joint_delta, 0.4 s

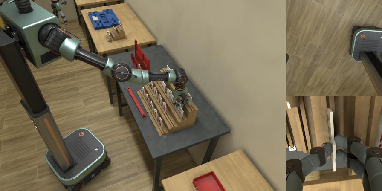R joints 42 44 32 33 -77 -13, 515 -668 995, 11 -5 -99, 91 -40 12, 1, tips 0 -10 147, 12 8 148, -12 8 148. L joints 8 74 108 -103 102 -72, 418 477 1180, 0 0 -100, 0 -100 0, 126, tips 0 75 145, 12 -74 147, -12 -74 147. Torso joints 891. Base. Camera -277 -1146 1983, 49 50 -71, 71 -71 0

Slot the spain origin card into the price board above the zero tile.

R484508537510478514499t500508495i500493496m500494496 L499502500502498500500 B500500500
